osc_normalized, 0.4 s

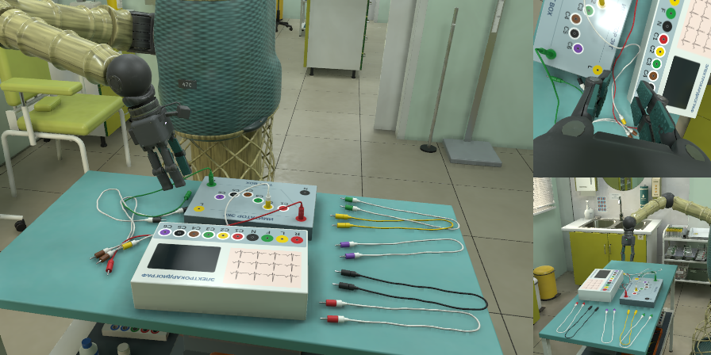R 677 172 171, -5 33 -94, 99 16 0, 44. Camera 1505 591 664, -85 -22 -48, -26 97 2

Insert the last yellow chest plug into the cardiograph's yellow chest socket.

[0.178, -0.356, -0.229, -0.259, -0.116, 0.681, 0.21]
